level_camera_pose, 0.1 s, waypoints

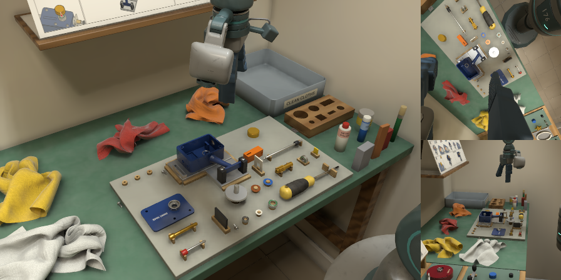R 36 397 672, 0 100 0, -27 0 -96, 90. Base. Camera 695, 0 60 80, 100 0 0
R509599418500600500473500404090 B500500500

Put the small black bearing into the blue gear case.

R509605418 B499500500
